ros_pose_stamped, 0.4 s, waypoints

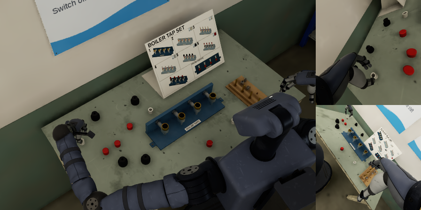R 230 -330 1098, 0 0 -100, 82 57 0, 96, tips 15 -12 123, 21 106 124, 4 106 125, -13 107 122, -28 104 102. L 562 492 867, 0 0 -100, -87 49 0, 34, tips 15 -22 125, 24 -71 125, 6 -72 126, -9 -40 66, -21 -39 59. Base. Camera -253 512 2139, 53 -25 -81, -43 -90 0
right_pose: {position: {x: 0.2304, y: -0.3298, z: 1.0980}, orientation: {x: -0.462, y: -0.887, z: 0.000, w: 0.001}}
right_gripper: {position: 0.0960}
right_thumb: {thumb_x: 0.0149, thumb_y: -0.0121, thumb_z: 0.1230}
right_index: {index_x: 0.0211, index_y: 0.1057, index_z: 0.1242}
right_middle: {middle_x: 0.0040, middle_y: 0.1063, middle_z: 0.1253}
right_ring: {ring_x: -0.0125, ring_y: 0.1067, ring_z: 0.1216}
right_little: {little_x: -0.0281, little_y: 0.1044, little_z: 0.1022}
left_pose: {position: {x: 0.5622, y: 0.4916, z: 0.8667}, orientation: {x: 0.505, y: -0.863, z: 0.001, w: 0.001}}
left_gripper: {position: 0.0345}
left_thumb: {thumb_x: 0.0150, thumb_y: -0.0219, thumb_z: 0.1247}
left_index: {index_x: 0.0241, index_y: -0.0713, index_z: 0.1254}
left_middle: {middle_x: 0.0064, middle_y: -0.0715, middle_z: 0.1256}
left_ring: {ring_x: -0.0095, ring_y: -0.0402, ring_z: 0.0663}
left_little: {little_x: -0.0212, little_y: -0.0388, little_z: 0.0595}
base: {forward: 0.0000, left: 0.0000, turn_left: 0.000}

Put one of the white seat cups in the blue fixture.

right_pose: {position: {x: 0.2301, y: -0.3301, z: 1.0979}, orientation: {x: -0.461, y: -0.887, z: 0.001, w: 0.001}}
right_thumb: {thumb_x: 0.0149, thumb_y: -0.0120, thumb_z: 0.1231}
right_index: {index_x: 0.0211, index_y: 0.1056, index_z: 0.1243}
left_pose: {position: {x: 0.5669, y: 0.4994, z: 0.8268}, orientation: {x: 0.505, y: -0.863, z: -0.001, w: -0.002}}
left_gripper: {position: 0.0343}
left_thumb: {thumb_x: 0.0150, thumb_y: -0.0221, thumb_z: 0.1248}
left_index: {index_x: 0.0242, index_y: -0.0713, index_z: 0.1254}
left_middle: {middle_x: 0.0064, middle_y: -0.0717, middle_z: 0.1256}
left_ring: {ring_x: -0.0095, ring_y: -0.0403, ring_z: 0.0665}
left_little: {little_x: -0.0210, little_y: -0.0388, little_z: 0.0594}
base: {forward: 0.0000, left: 0.0000, turn_left: -0.001}
